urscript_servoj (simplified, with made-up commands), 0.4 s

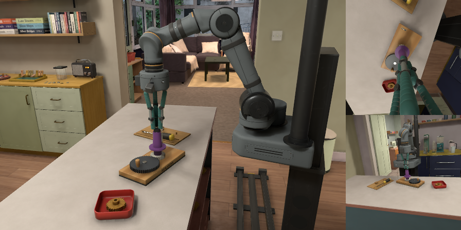R joints -82 66 17 95 -23 81 22, 413 255 156, 0 0 -100, -47 -88 0, 15. Torso joints 704. Base. Camera -56 1077 520, 42 -85 -33, -90 -43 -2
servoj([-1.4359, 1.1432, 0.2954, 1.6575, -0.4035, 1.4081, 0.3858])
rq_move(226)
set_torso([0.704])
set_base([0.000, 0.000, 0.0000])

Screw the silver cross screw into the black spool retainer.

servoj([-1.3878, 1.0863, 0.2721, 1.6936, -0.3973, 1.3966, -0.4038])
rq_move(227)
set_torso([0.703])
